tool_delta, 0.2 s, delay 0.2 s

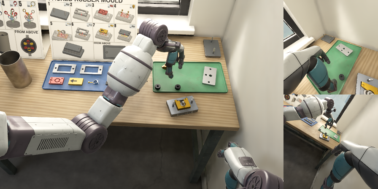R 253 740 264, 0 100 0, 10 0 100, 119, tips 21 -14 152, 30 130 154, 6 130 155. L 156 834 772, 12 95 -30, -55 -18 -82, 44, tips 22 -16 149, 21 -106 154, 9 -54 93. Base. Camera 916, 1 79 61, 100 -1 0

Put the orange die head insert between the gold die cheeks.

R500500500500500500500t500500500i500500500m500500500 L434449484497523552480t502486484i503517481m500500500 B500500500
